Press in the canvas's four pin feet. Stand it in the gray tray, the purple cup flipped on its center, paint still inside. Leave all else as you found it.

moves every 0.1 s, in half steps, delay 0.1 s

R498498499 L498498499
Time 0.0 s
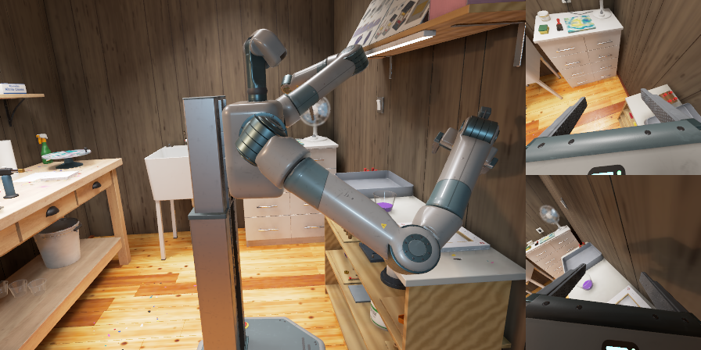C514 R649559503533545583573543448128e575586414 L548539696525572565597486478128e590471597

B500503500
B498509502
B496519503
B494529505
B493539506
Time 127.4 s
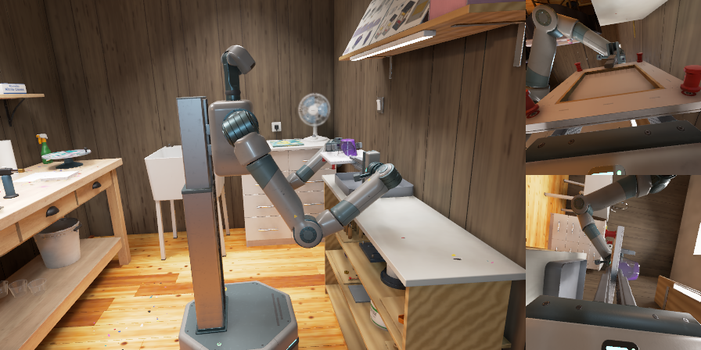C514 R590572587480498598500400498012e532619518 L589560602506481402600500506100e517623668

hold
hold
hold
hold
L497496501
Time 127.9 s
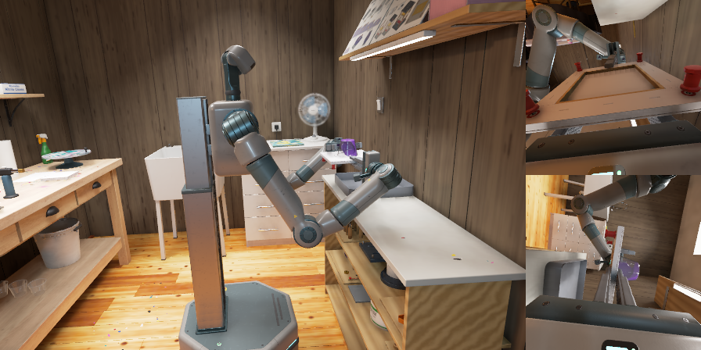C514 R590572587480498598500400498012e532619518 L589560602506481402600500506100e517623668

hold
hold
L497496503
L497496514
L496494530
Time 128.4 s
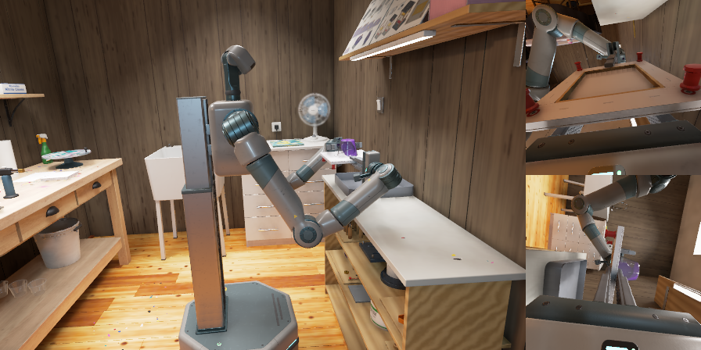C514 R590572587480498598500400498012e532619518 L589560602506481402600500506100e517623669

L493492557
L492490584
L489486606
L488484621e498484569
L486484626e497480571
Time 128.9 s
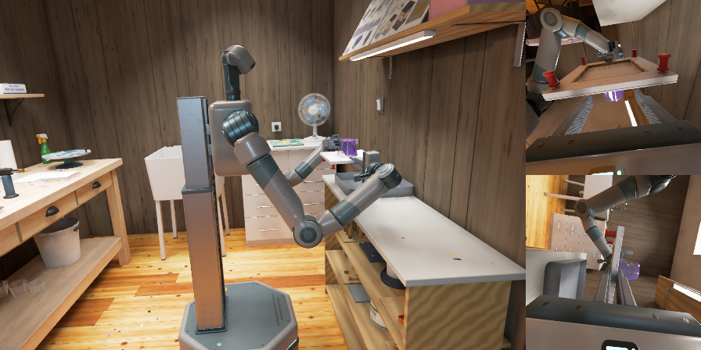C514 R590572587480498598500400498012e532619518 L588558618506481402600500506100e516622677

L488484627e497478571
L488484627e498474573
L488482627
L488484627
L487484624
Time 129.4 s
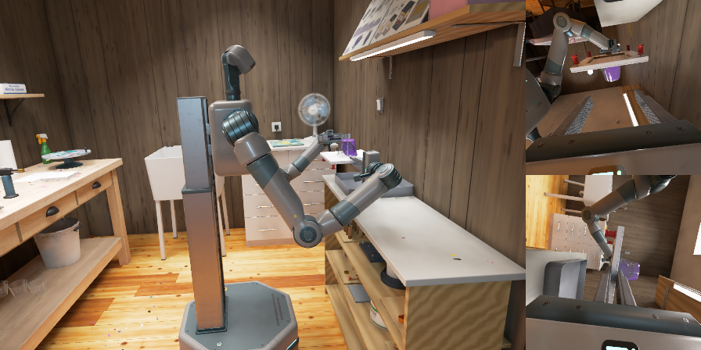C514 R590572587480498598500400498012e531619518 L587555645506481402600500506100e515617693

L488484614
L490486598
L493488576
L495492547
L496494524
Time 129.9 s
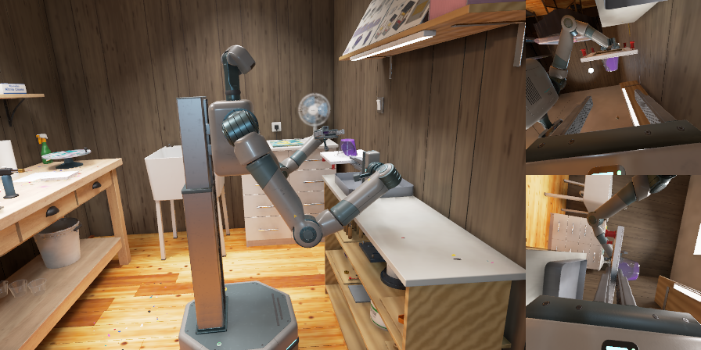C514 R589572588480498598500400498012e531619518 L585553668506481402600500506100e515611706

hold
hold
hold
hold
hold
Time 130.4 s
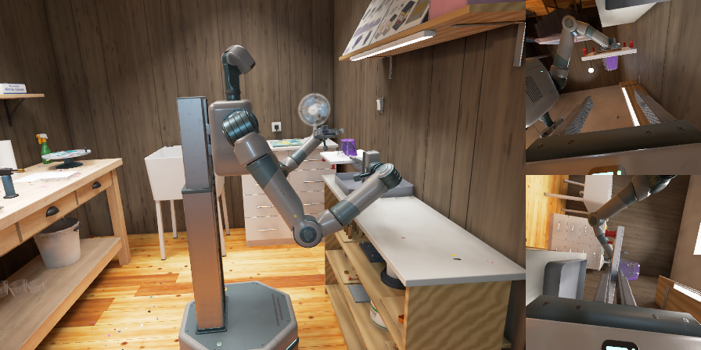C514 R589572588480498598500400498012e531619518 L585552670506481402600500506100e515610708

L498498495
hold
L498498495
hold
hold
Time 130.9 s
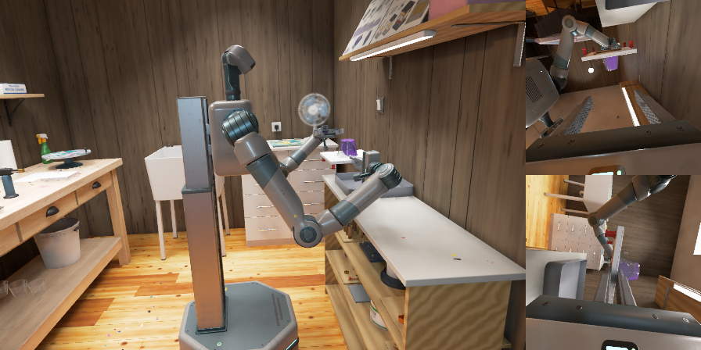C514 R589572588480498598500400498012e531619518 L585552669506481402600500506100e515610708

hold
R500498500
R503500503
R512504515502502501500
R523508525
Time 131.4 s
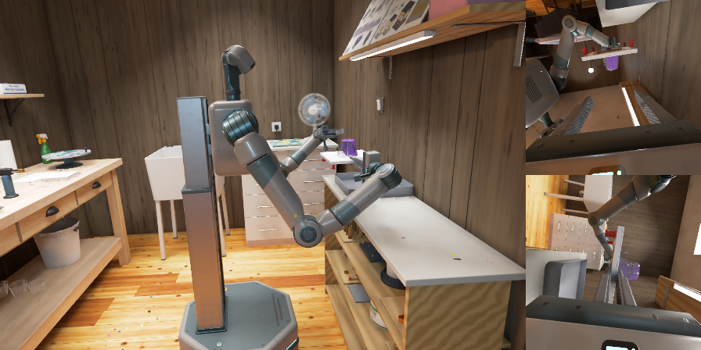C514 R590573588480498598500400498012e532619518 L585552669506481402600500506100e515610708

R536516542502504501500
R548522552
R555526563503504499500e529488552
R558528566503504499500e531486553
R558528566503506499500e531484553
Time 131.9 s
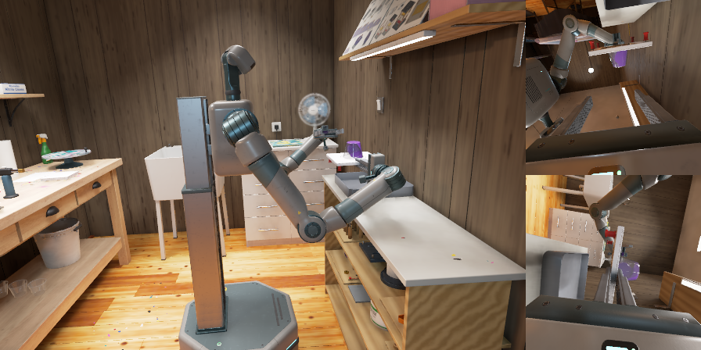C514 R599577598481497598500400497012e536618525 L585552669506481402600500506100e515610708

R558528566500506500500e530482548
R557528568500506500500e532480549
R557528568500506500500e533478547
R555530567e533476547
R554530565502506501500e533472545
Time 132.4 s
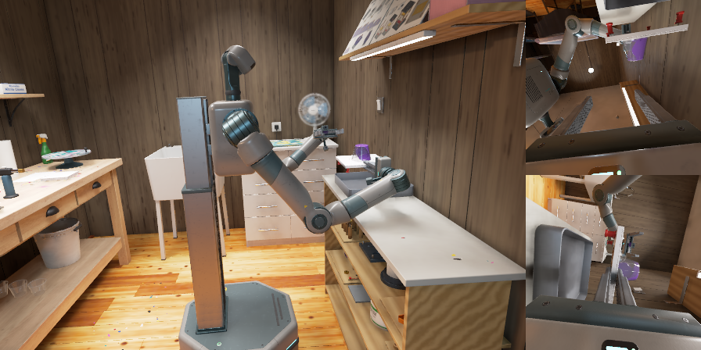C514 R613584613485498599500400498012e542614535 L585552669506481402600500506100e515610708

R552528564e531470545
R547526560500506500500e530470542
R539520552e528472537
R531516538e522478529
R519508524e517484518
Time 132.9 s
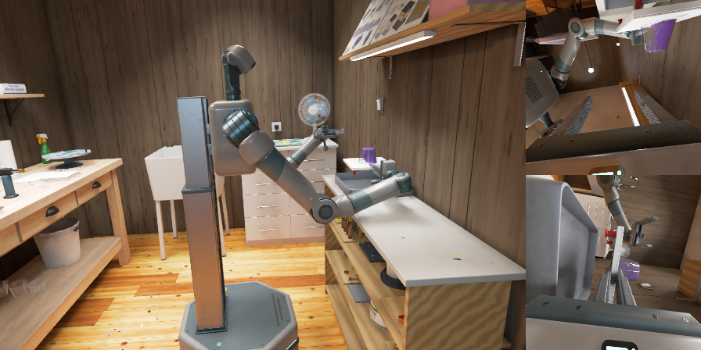C514 R623591626488498599500400498012e549608544 L585552669506481402600500506100e514610708

R511504512503502499500e509490511
Re504494506
hold
hold
hold
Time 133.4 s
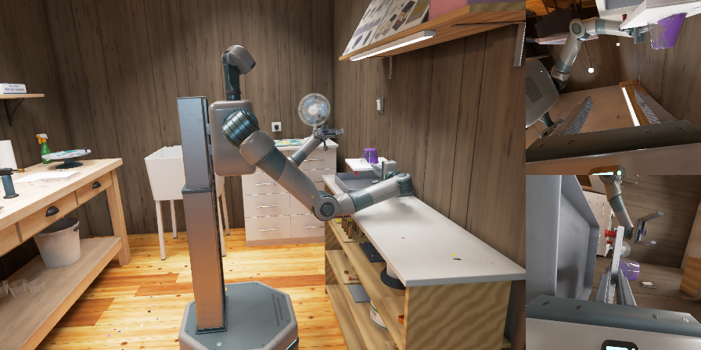C514 R626592629489498599499400498012e550606546 L585552669506481402600500506100e515610708

hold
hold
hold
hold
R496498499500500500500
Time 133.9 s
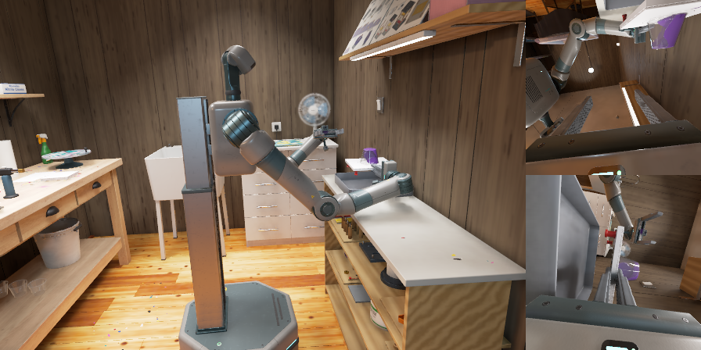C514 R626592629489498599499400498012e550606546 L585552669506481402600500506100e515610708

R497502501497500501500
R497514503492500499500
R497524508487500500500
R498532512483500501500
R499536515481502500500
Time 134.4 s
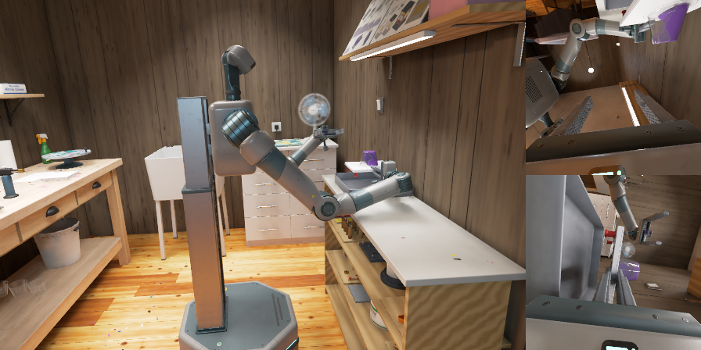C514 R626595630489504599500400504012e551606546 L585552669506481402600500506100e515610708

R499536515481502500500
R497536514481500500500
R497530509485500501500
R498522506491500501500
R497516501
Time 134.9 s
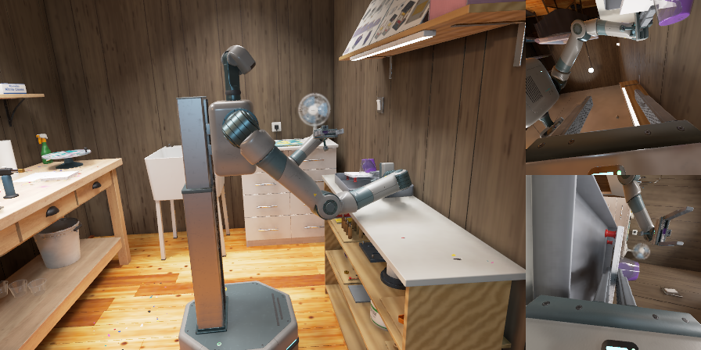C514 R626603633489518598501402519012e552605545 L585552669506481402600500506100e515610708

R497508501498500499524
hold
hold
R497498497
hold
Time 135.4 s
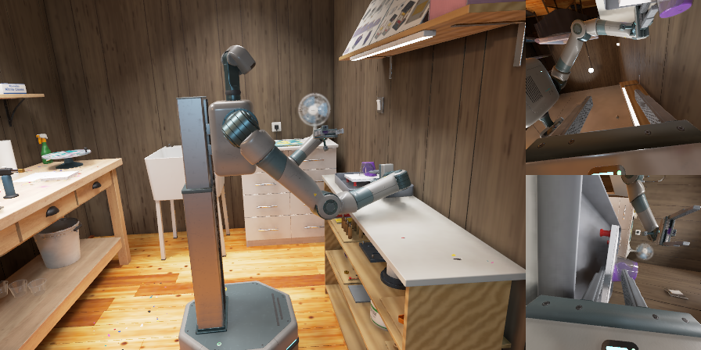C514 R626605634489520597501402520036e552605545 L585552669506481402600500506100e515610708

R497500497498500499500
R499504497496500501500
R499510497489500501500
R499516496485500501500e508490501
R498518495481500500500
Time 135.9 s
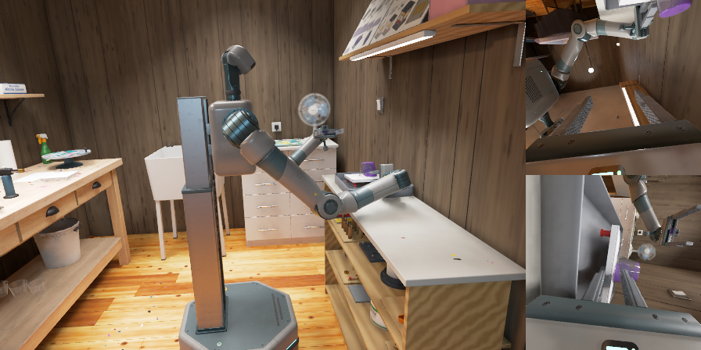C514 R626607633489524597501403524036e552605544 L585552669506481402600500506100e515610708

R497518497479500499500
R497518497478500501500
R499516497477500500500
R498516495478500501500
R499514491479500499500
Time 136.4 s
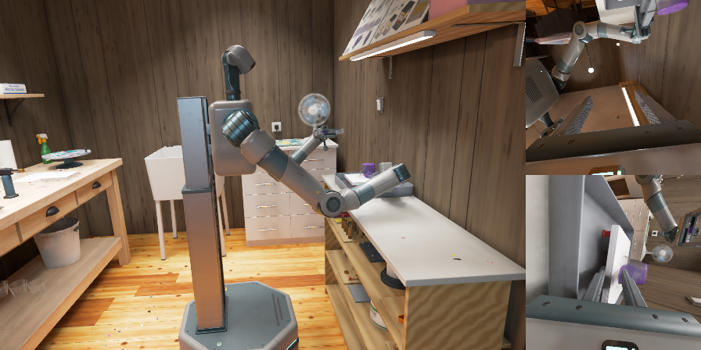C514 R626611633489538592502408539036e554603544 L585552669506481402600500506100e514610708

R498512487479500499500
R499508483479500499500
R497508484478500501500
R497508484481500500500
R497506490485500501500
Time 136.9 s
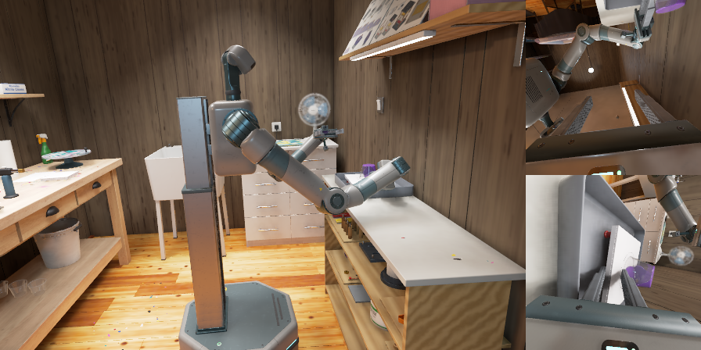C514 R626614631489552584502415553036e557600541 L585552669506481402600500506100e514610708

R498502493
R499500497
hold
hold
hold
